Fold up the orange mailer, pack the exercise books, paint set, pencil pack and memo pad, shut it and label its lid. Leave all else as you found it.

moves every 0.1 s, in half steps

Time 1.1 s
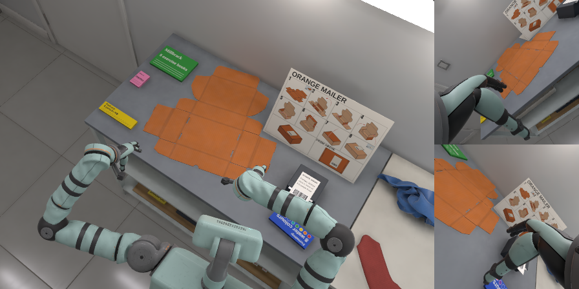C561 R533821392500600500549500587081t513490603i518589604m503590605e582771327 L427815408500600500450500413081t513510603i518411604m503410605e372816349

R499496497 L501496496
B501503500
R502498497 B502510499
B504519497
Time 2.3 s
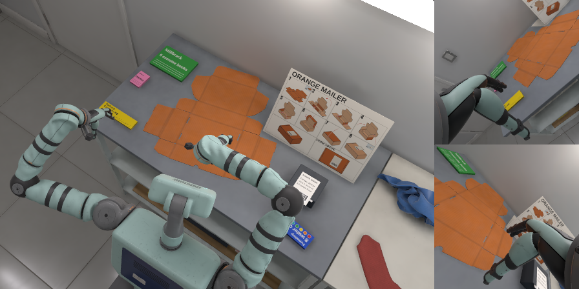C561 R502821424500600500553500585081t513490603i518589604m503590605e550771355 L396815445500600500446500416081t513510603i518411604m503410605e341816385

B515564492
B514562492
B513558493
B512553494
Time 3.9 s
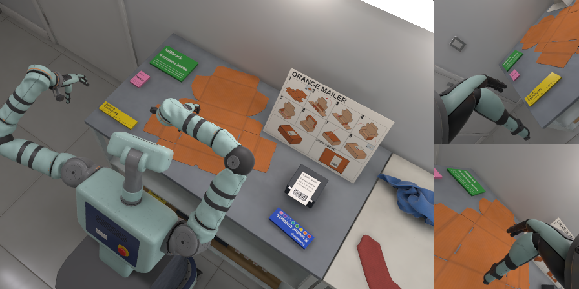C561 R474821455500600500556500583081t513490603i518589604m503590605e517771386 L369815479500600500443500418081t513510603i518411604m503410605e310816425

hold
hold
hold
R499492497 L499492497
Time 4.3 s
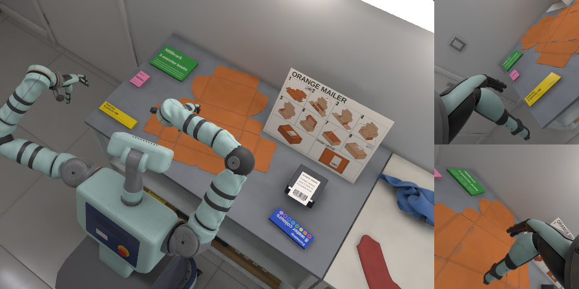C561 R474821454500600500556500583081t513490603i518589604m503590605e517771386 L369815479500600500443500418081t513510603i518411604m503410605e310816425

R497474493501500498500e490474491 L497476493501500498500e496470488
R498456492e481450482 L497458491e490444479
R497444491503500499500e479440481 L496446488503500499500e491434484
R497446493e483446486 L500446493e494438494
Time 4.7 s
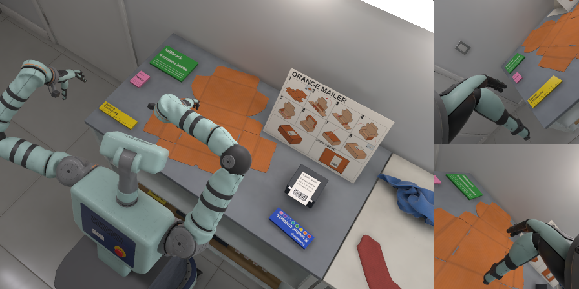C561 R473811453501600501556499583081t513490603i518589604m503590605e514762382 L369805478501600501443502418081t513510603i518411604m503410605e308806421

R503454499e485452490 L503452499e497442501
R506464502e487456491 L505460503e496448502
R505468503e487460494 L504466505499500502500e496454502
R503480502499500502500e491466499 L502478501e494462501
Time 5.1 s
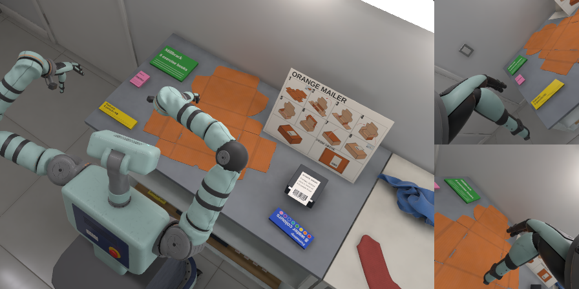C561 R474803454501600500557499582081t513490603i518589604m503590605e511751379 L369797479500600500443500418081t513510603i518411604m503410605e307794421

R503494499e495484504 L503492499
Re498498503
hold
R503496499
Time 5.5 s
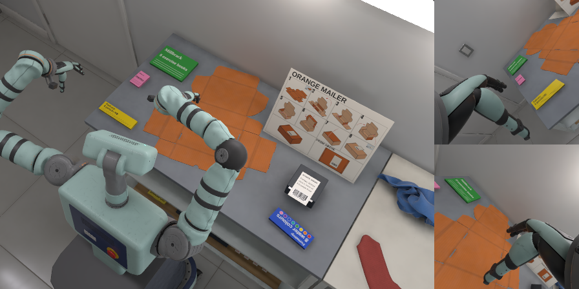C561 R474804455500600500557500582081t513490603i518589604m503590605e510749379 L369797480500600500443500418081t513510603i518411604m503410605e307792421

L501494496500500500500
hold
L499496497501498498500
L499498504502496494500
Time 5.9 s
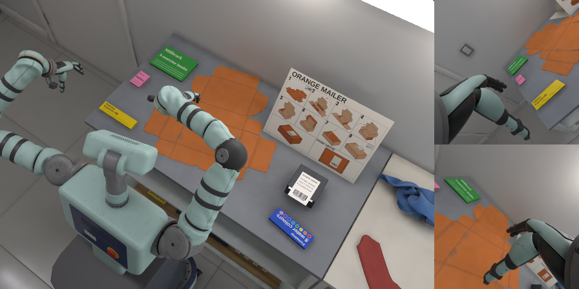C561 R474804454500600500557500583081t513490603i518589604m503590605e510749379 L369797480501600500444501417081t513510603i518411604m503410605e307792421

L500502514504494491500
L500506522506492487500e498522503
L500508529507490483500e497532505
L499510538510488478500e498536506
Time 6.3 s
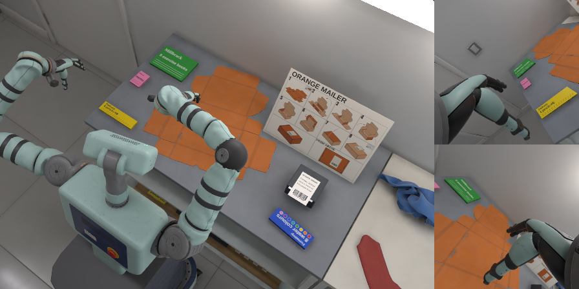C561 R474804455500600500557500583081t513490603i518589604m503590605e510749379 L370800486513599505450511414081t513510603i518411604m503410605e306796422

L501514544512486475500e498544506
L505518549515486471500e500550507
L510522557517486468500e502558508
L518524563519488465500e506566516
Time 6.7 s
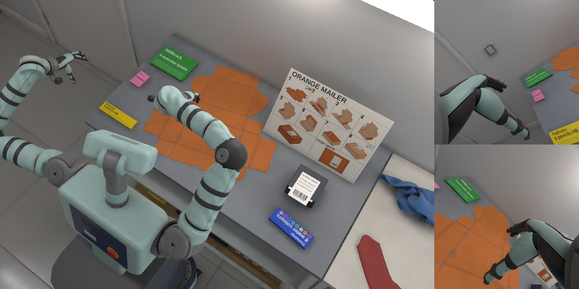C561 R474804455500600500556500583081t513490603i518589604m503590605e510749379 L372805499534592518464530412081t513510603i518411604m503410605e306807423

Re497502505 L529526565522490464500e514574522
L541528564525494464500e521576526
L561526560528500461500e531582533
R501496496 L585522553531506461500e545584545
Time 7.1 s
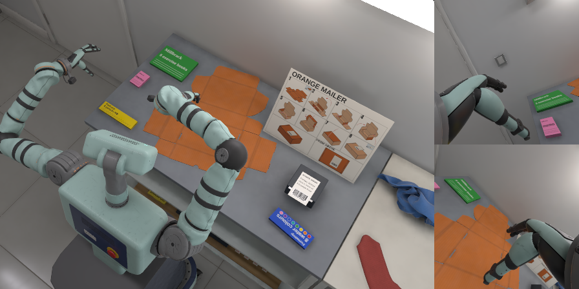C561 R474804455500600500556500583081t513490603i518589604m503590605e510749379 L384811515558574534478554419081t513510603i518411604m503410605e311823429

L610516540534512460500e556582550
L634506523536518461500e567574557
L659494501536526464500e577560564
L676484479534532467500e585542571
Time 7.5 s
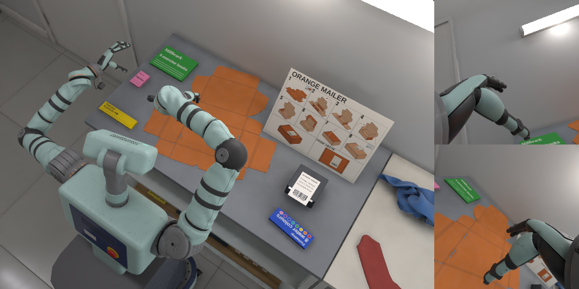C561 R474804455500600500557500582081t513490603i518589604m503590605e510749379 L416811519580546538485578439081t513510603i518411604m503410605e325838442

L680476458530538474500e586514577
L676478440526542483500e578484577
L661484430522546493500e571456574
L643496423518548505500
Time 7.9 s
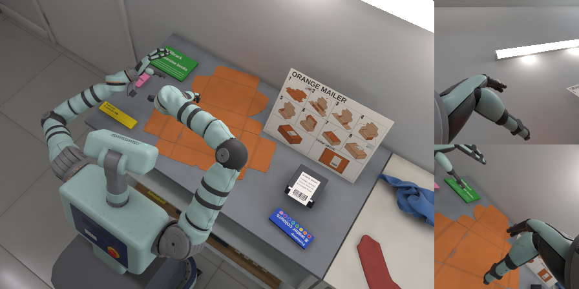C561 R474804455500600500557500582081t513490603i518589604m503590605e510749379 L455808506593532516476589460081t513510603i518411604m503410605e343837459

L621514420518548517500e559428559
L597530423519548525500e552420552
L573546431517546536500e546416543
L547560448514538543500e541418532
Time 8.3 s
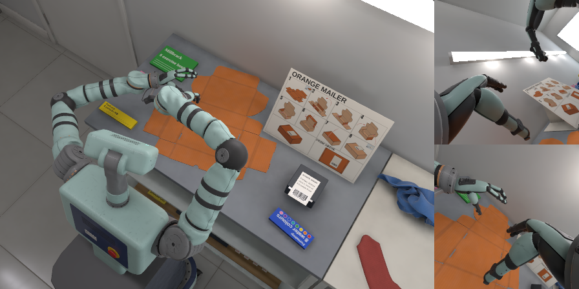C561 R474804454500600500557500582081t513490603i518589604m503590605e510749379 L475817490585551491448584485081t513510603i518411604m503410605e355822470

L523568465513532552500e535414523
L498572484512524557500e528416516
L476572503511514558500e522422510
L462566518511508558500e518428505
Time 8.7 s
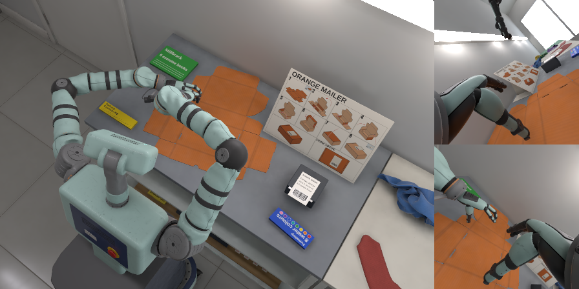C561 R474804454500600500557500582081t513490603i518589604m503590605e510748379 L472835488555582485417556501081t513510603i518411604m503410605e360805473

L450556527511504558500e518434502
L443546531511498556500
L439536534509494552500
L437526532509492547500
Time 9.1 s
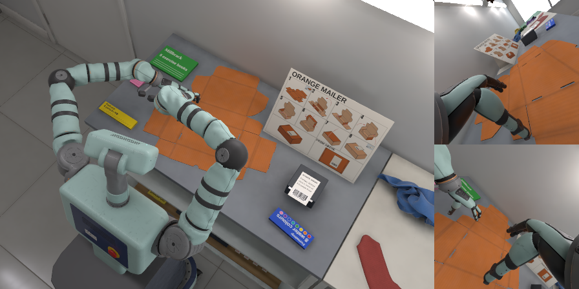C561 R474804455500600500557500582081t513490603i518589604m503590605e510749379 L458847496519598492402519502081t513510603i518411604m503410605e362792473

L438518531509490540500
L445510528508490534500
L453506524507490529500e509472497
Re498498503 L463502519504492522500e509476497
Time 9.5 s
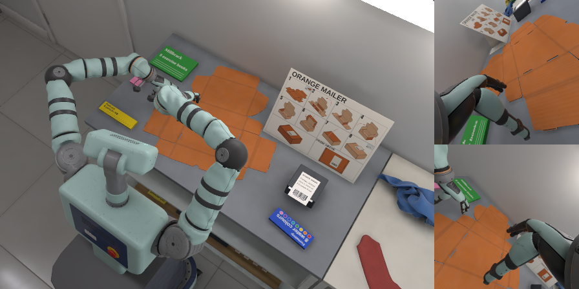C561 R474803455500600500557500582081t513490603i518589604m503590605e510748379 L445850503495600498400495494081t513510603i518411604m503410605e362784471

L473498511504494515500
L485498504503496509500
L494496501
hold
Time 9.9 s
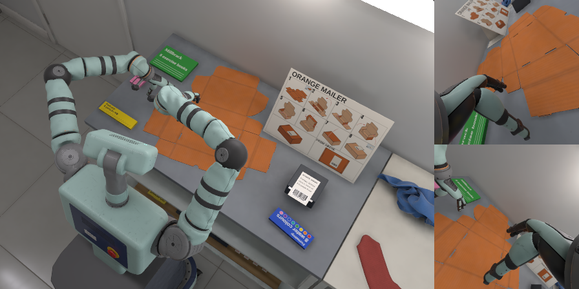C561 R474804455500600500557500583081t513490603i518589604m503590605e510748379 L442850505490599499401490492081t513510603i518411604m503410605e362782471

hold
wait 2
L502494494
L502492494
hold
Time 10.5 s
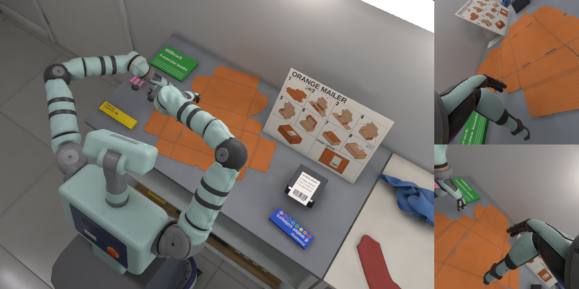C561 R474804454500600500557500582081t513490603i518589604m503590605e510748379 L442849504490599499401490492081t513510603i518411604m503410605e362782471

L501496496
hold
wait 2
R501498498501504503500
R504498501502510508500
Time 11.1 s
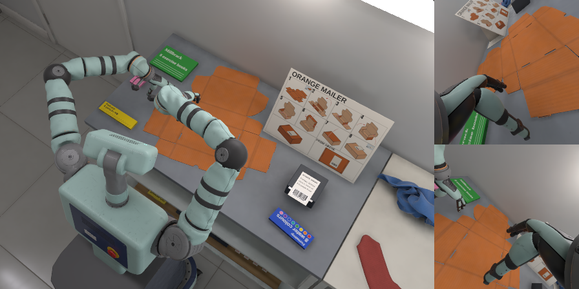C561 R474804455498600500558501581081t513490603i518589604m503590605e510748379 L442850504490599499401490492081t513510603i518411604m503410605e362782471

R510502507505522518500
R517504511507534526500
R522506515508546534500e517520507
R527508518510558543500e519524508
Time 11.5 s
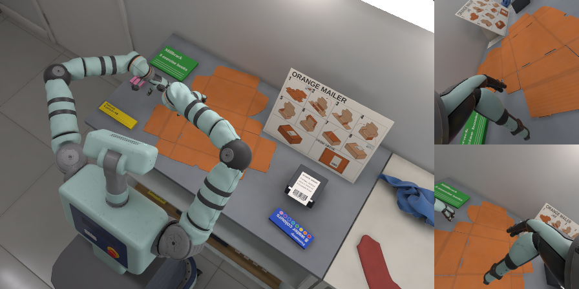C561 R477805459477597509579513560081t513490603i518589604m503590605e513751380 L442850504490599499401490492081t513510603i518411604m503410605e362782471

R535510523509570547500e523528508
R545514526510580553500e526530508
R553516526510592557500e530534506
R564520524506602559500e530540508
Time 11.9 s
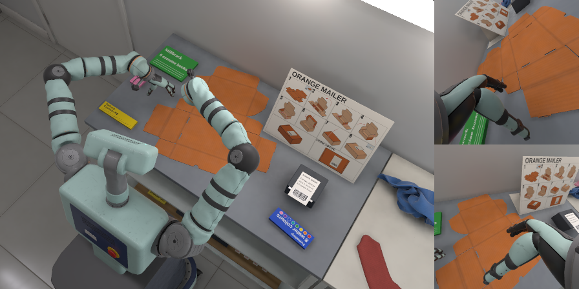C561 R487809466454580539588548504081t513490603i518589604m503590605e519758381 L442850504490599499401490492081t513510603i518411604m503410605e362782471

R574526523505610561500e529538507
R583532520502618562500e531542504
R590536510497624561500e532544502
R593544502493628560500e532546500
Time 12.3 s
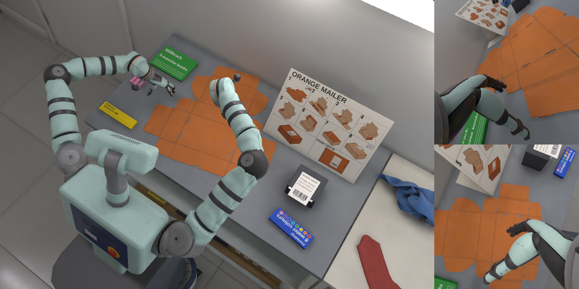C561 R507816471476562575528578444081t513490603i518589604m503590605e526766381 L442849504490599499401490492081t513510603i518411604m503410605e362782471

R595548494490630558500
R593554483485630558500
R587554474482628555500
R581556470479624553500
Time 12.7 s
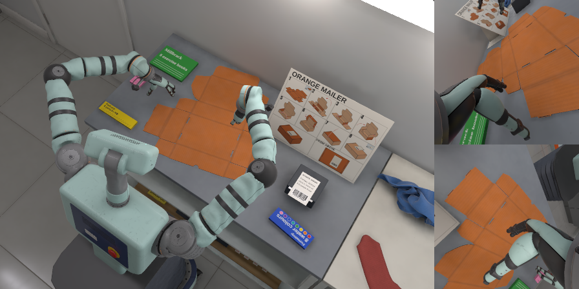C561 R529830468523571566437562454081t513490603i518589604m503590605e534777379 L442850504490599499401490492081t513510603i518411604m503410605e362782471

R573554467477620552500e521542495
R562550465475612548500
R555544465474604545500 L499496497
R547540469476594542500
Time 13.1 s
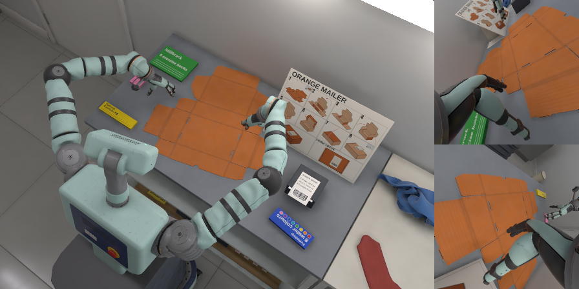C561 R543842459531592524406528517081t513490603i518589604m503590605e539785376 L442849504490599499401490492081t513510603i518411604m503410605e362782471

R539534471480584537500
R532528474480574533500
R527520477484560528500
R520516482488546521500
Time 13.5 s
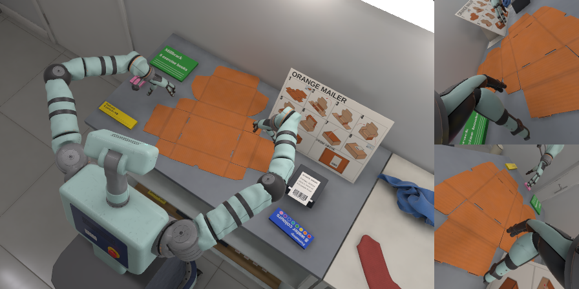C561 R550848454514599498422512561081t513490603i518589604m503590605e542791373 L442849504490599499401490492081t513510603i518411604m503410605e362782471

R513510487490534515500
R508504491493520510500
R502500494498508503500
hold
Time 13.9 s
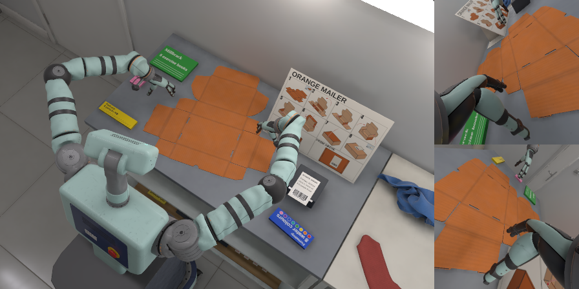C561 R551850452507599492430511571081t513490603i518589604m503590605e543793373 L442849504490599499401490492081t513510603i518411604m503410605e362782471

hold
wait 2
R498496496
R496494495
hold
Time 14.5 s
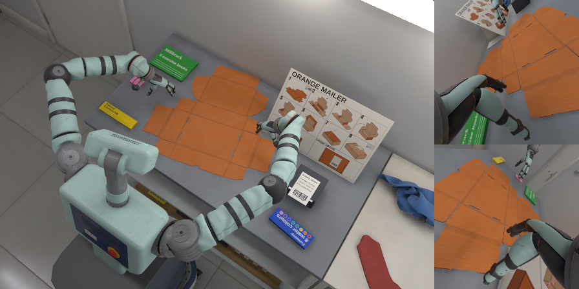C561 R551850452508599492430511571081t513490603i518589604m503590605e543792372 L442849504490599499401490492081t513510603i518411604m503410605e362782471

hold
hold
R502504504500514500500t500505501i500495501m500494500 L499510497t500495501i500505501m500506500
R505512511500528500500t500510501i500490501m500489500 L501524498t500490501i500511501m500511500
R505516513502532501500t500510502i500494501m500495500 L500528500t500490503i500506502m500505501
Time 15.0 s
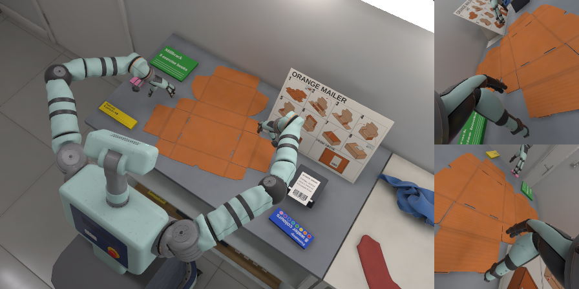C561 R551851454507599491438511578077t513494604i518583605m503584605e543793372 L442852504490599499401490492077t513506604i518417605m503416605e363783471

R504516515502532501500t500502500i500499500 L500528500t500498500i500501500m500501500
R504518515500532500500t500502500i500498500m500497500 L499528497t500498500i500502500m500503500
R505522513501530498500t500511501i500492501m500495500 L501528496t500490501i500508501m500505500
R502538508501524498500t500501500i500499500m500498500 L501528496t501476500i500514500m500509499
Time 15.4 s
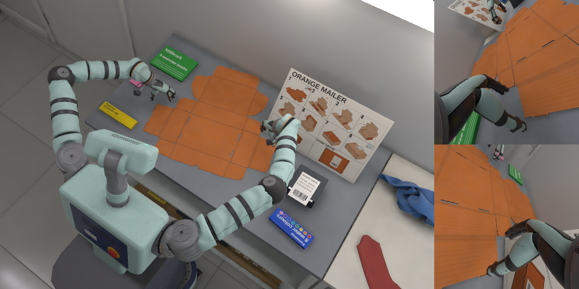C561 R553856457504599490459511591066t513501605i518579606m503580605e543795373 L443859504490599499401490492065t513500605i517424608m504420606e364786472

R499552504500518500500t500505500i500497500m500498500 L501528496t500500499i500494498m500501500
R499542502t500514499i500491500m500495500 L501524496i500490497
R498524499t500499500i500501500m500499500 L501518496i500492498
R496518495t500493499i500504499m500501500 L499514494
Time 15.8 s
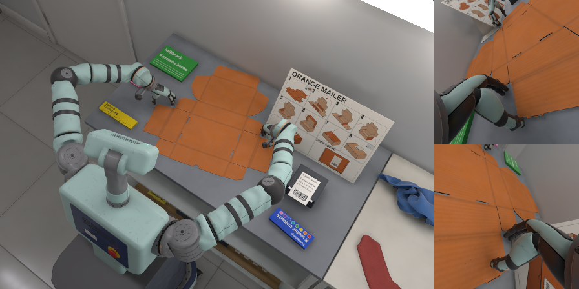C561 R553866459503599490466511594051t513511605i518572606m504576605e543799374 L443866504490599499401490492064t513497605i518420606m503422606e365789473

R496514495i500506499 L499514494
R498512496i500505499 L499514494499500502500t500501500
Rm501502501
Ri500504500
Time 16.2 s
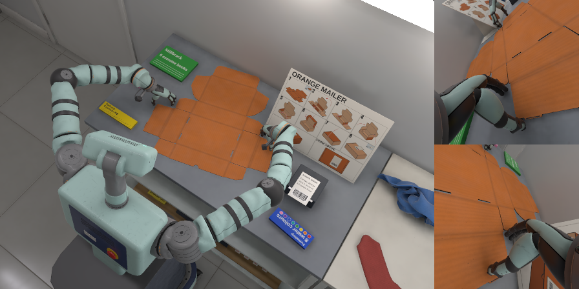C561 R553866458503600491467509594064t513500604i517576605m503578605e543800374 L443866503491600500401491491066t513500604i517421605m503422605e365790473

R497510501497500501500 Li502501500
Ri501504500m501503501
Ri501504499 Lm502498501
R497510498 L499510497
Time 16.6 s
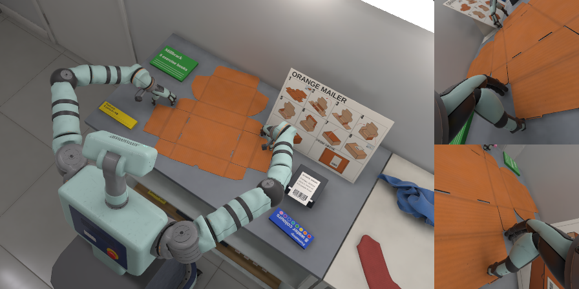C561 R553866458503600492467508594065t513500604i518578606m503577605e543801374 L443866504492600500401492491065t512500604i517422605m503423605e365790473

R495504497i500504499m501504501 L499504494i502500500
R493498496m501505501 L501500491
R490498493i500499500 L503498485m501497501
R488498489i500497501m501505501 L502498479
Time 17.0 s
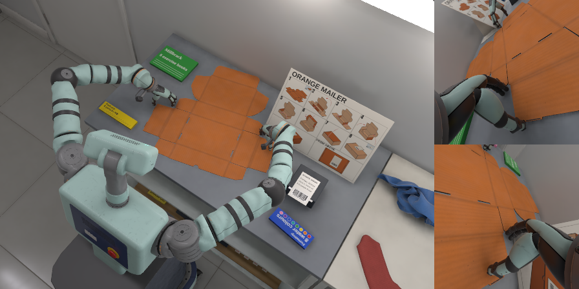C561 R552866458503600491467509594067t513500604i518581605m503578605e543799373 L444866503491600499401491492065t512500604i519422605m504422605e365789473

R483498474498496499500 L493500471i499500500
R479500457498494499500 L483500464499504502500m501497501
R475500447497492501500i500499500 L478500461m501499501
R474500446497492501500m501498500 L478500461499504502500
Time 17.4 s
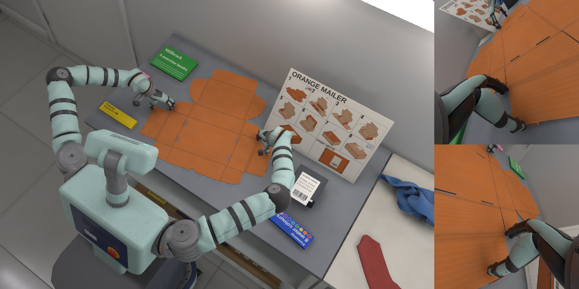C561 R548866451504600492464509593069t513500604i518579606m504583606e547796365 L441866496491600500401491493067t512500604i518422605m504418606e361787472

R475500447497492501500m500497500 L480502462m501502500
R475500447497492501500m500496500 L478500461498502503500
R474500449497492501500m500496500 L478500461498504503500m500503500
R474500449497492501500m500496500 L478500461e488490492
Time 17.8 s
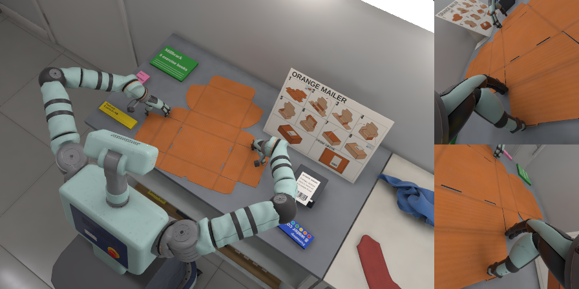C561 R543866440505600492459509591067t513500604i518579605m504580605e550792356 L437866488490600500401490495067t512500604i518422605m504420605e356785470

R475500447497492501500 L478500461499502502500m500502500
R474500446497492501500 L480500462499504502500m500502500
R474500446499494502500 L481500463499504502500
R475500444499496502500e503486466 L483500464499506502500
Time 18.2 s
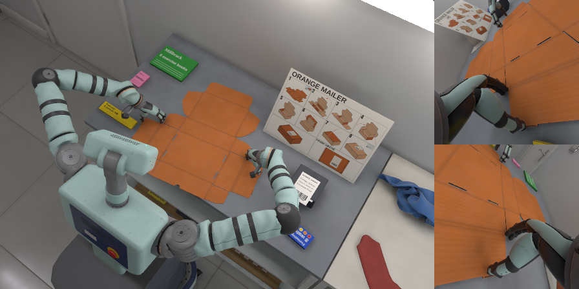C561 R537866429505600492454509588066t513500604i517579605m504578605e551789347 L432866480490599500401490498066t512500604i517422605m504422605e352783467

R474498439497498501500 L487500469499508502500
R471498432497500501500 L492500476499510502500
R470498427497502501500m500500501 L496500478499514502500
R470500427497504501500 L498500477499514502500
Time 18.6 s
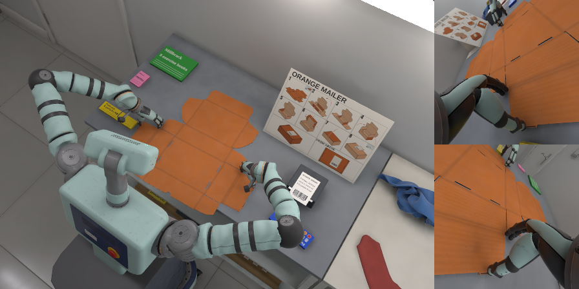C561 R531866414505600492455510589066t513500604i518579605m504578605e552785335 L431866475490599501401490506065t512500604i517421605m504422605e350783466

R470500434 L495500472500510500500
R472500445499498502500 L488500471500508500500m500499500
R482500469497496501500 L490500479
R493496493497498501500 L497494493i501500500
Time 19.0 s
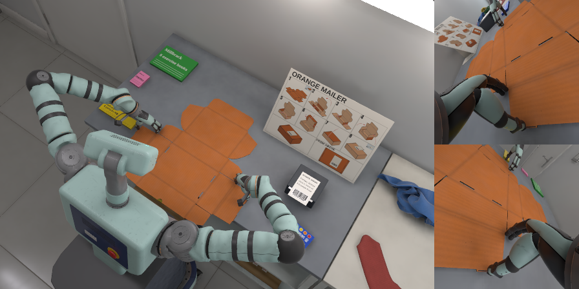C561 R526866403505600492455510589066t513500604i518579605m503578606e551784326 L429866470490600501401490511066t512500604i517422605m504422605e348783465

R499470516498498503500m500500499 L501470506499502497500
R497446537498498506500 L503446514498502492500
R483454558498500511500 L507450514497504483500
R472476578497500515500 L512466515496504478500i499500500
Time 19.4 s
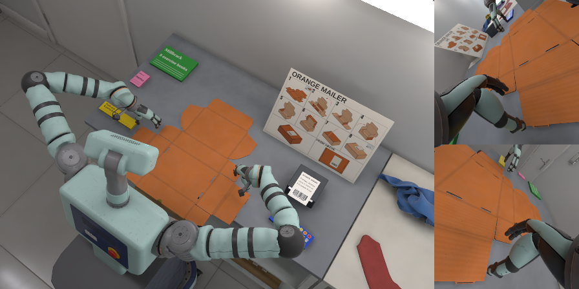C561 R524858411500600490454509588066t513500604i518579605m503578605e551782331 L431857472497600500401497513066t512500604i518422605m504422605e344782463

R470488588496500517500e501508592 L512478518495504475500
R468492590497500515500e495514593 L515482517495504475500e497510501
R467490589499500516500e490522590 L513482516495504475500
R469490585499500516500 L513480513496504473500
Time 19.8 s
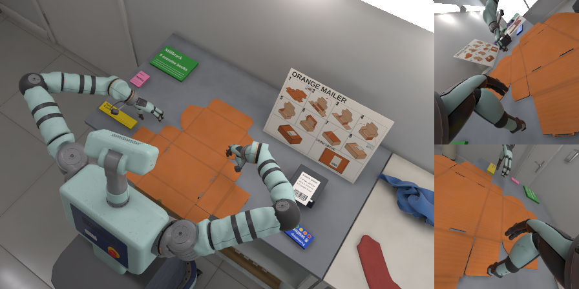C561 R517856431487598486452506588066t513500604i518579605m503578605e550785351 L434853477516599496403516516066t512500604i517422605m504422605e342784462

R469490585499500516500 L514480512496506473500
R466490586499500516500 L514480514496506473500
R468490587499500516500 L514482514496504473500
R471492582500500514500 L514482512497504476500
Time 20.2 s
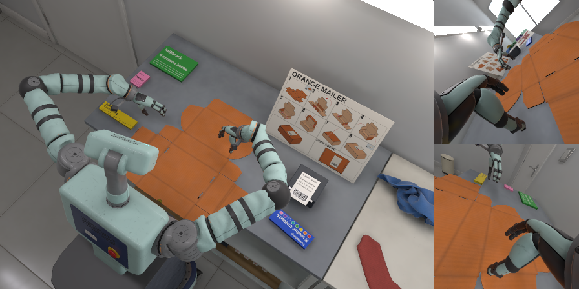C561 R509854451475595484451502587066t513500604i518579605m503578605e544791369 L438849480535593492409536519066t512500604i517422605m504422605e340789462

R482496548502500508500 L510488507497502486500
L504494501499500494500
hold
L499496494
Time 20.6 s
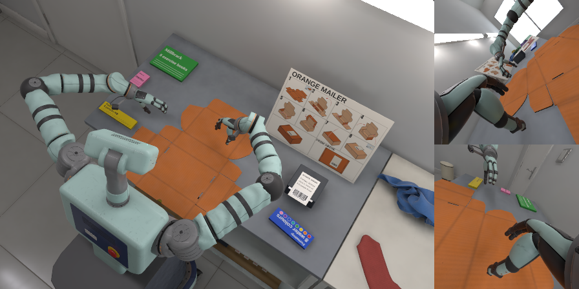C561 R507854457471594484451500587066t513500604i518579605m503578605e542794375 L440848481541591491411542520066t512500604i517422605m504422605e340791463

hold
hold
R502498501 L500500500
R503498499
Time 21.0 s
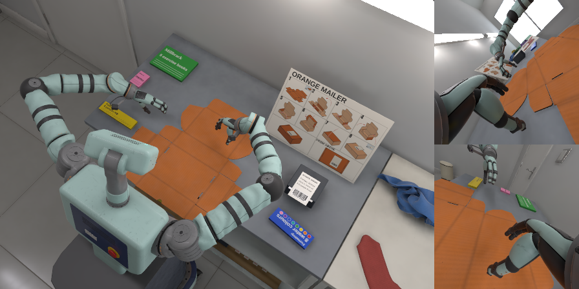C561 R507854458472595484451500587066t513500604i518579605m503578605e542794375 L439848481541591491411542520066t512500604i517422605m504422605e340791463

L499498497
hold
hold
B499500500
B491500500
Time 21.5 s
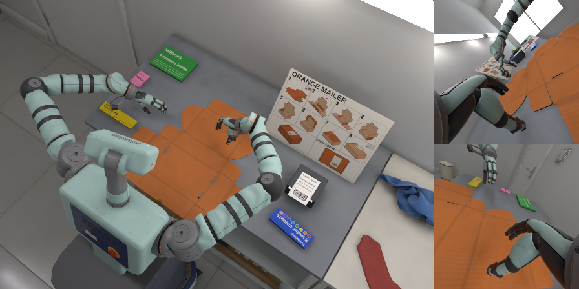C561 R507854458472595484451500587066t513500604i518579605m503578605e542794375 L439848481541591491411542520066t512500604i517422605m504422605e340791463

L499496497 B477500500
B463500500
B453499500
B447499500
